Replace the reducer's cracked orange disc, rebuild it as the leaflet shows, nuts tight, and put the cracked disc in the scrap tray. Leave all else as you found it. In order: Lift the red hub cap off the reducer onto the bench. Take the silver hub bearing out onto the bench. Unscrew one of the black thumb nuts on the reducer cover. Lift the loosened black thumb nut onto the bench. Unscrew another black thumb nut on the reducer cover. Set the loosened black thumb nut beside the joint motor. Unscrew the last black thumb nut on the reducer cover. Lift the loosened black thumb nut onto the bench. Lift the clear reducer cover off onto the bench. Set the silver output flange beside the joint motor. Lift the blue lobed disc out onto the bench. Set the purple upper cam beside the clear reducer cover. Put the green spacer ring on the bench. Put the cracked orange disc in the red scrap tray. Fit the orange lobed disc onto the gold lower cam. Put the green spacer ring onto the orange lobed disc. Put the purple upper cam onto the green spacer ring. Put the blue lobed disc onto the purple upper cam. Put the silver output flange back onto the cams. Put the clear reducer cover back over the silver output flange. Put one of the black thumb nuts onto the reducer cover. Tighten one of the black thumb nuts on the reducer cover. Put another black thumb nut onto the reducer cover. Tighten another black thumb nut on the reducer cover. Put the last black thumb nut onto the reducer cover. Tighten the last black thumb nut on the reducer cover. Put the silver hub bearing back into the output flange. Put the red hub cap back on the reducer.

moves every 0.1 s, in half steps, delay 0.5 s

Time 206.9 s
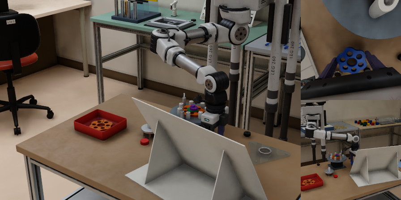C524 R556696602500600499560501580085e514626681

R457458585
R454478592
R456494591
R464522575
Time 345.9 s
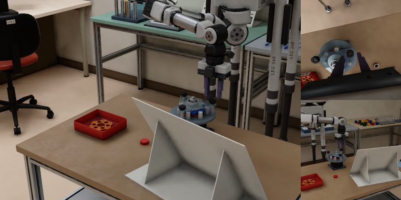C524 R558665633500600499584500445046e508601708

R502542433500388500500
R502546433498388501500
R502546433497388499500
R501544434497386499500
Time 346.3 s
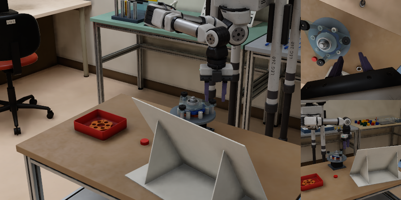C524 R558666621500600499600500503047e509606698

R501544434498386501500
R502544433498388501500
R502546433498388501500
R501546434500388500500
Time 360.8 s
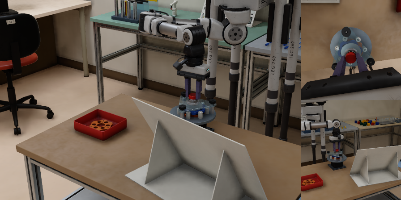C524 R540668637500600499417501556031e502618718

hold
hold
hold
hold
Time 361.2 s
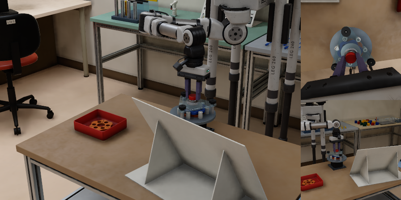C524 R540669637500600499417501556031e502618718

hold
R500498500
R500494500
hold
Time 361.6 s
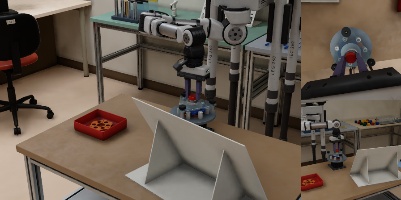C524 R540669637500600499417501556031e502618718

hold
R500500500
R500502500500500500514
hold
R500502500
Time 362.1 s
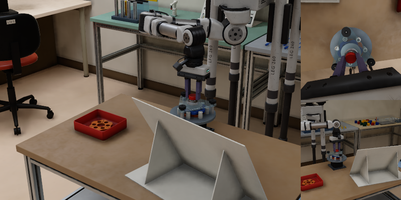C524 R540668637500600499417501556031e502618718

hold
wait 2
R500474500500500500540
R501444502500500500540
R503412505500500500540
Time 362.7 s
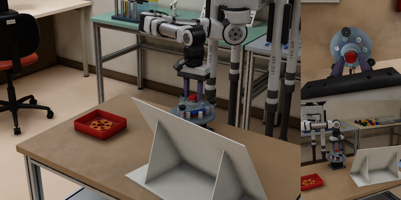C524 R540669637500600499417501556045e502618718

R507396510500500500537
R516392523
R526396538
R535410551
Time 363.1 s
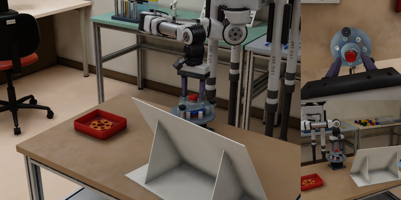C524 R540666637500600499417500556066e502617718

R538424556
R532448546
R521466531
R511486516
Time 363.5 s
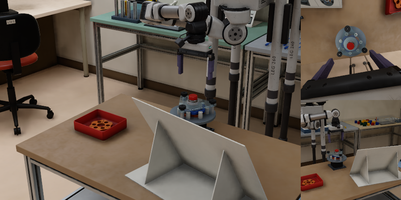C524 R542645640500600498417501556110e504608719

hold
R500500500
hold
hold
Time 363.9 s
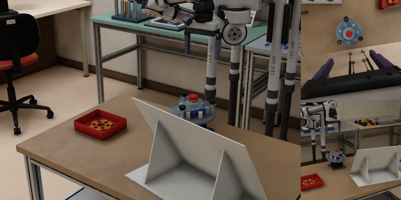C524 R549631650500600498417501556110e506600725

hold
hold
hold
hold
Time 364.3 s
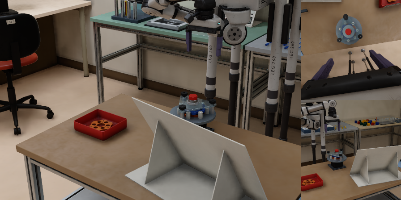C524 R550630651500600499417501556110e506599725

hold
hold
hold
hold
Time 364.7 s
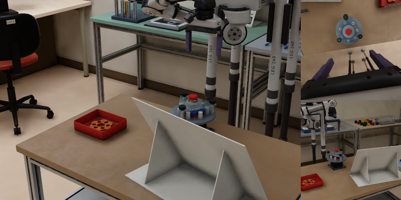C524 R550630651500600499417501556110e506599725

hold
hold
hold
hold
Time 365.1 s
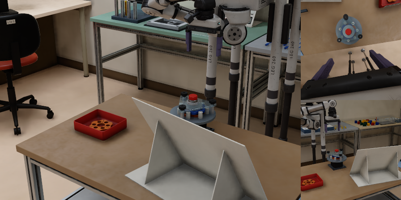C524 R550630651500600499417501556110e506599725

done
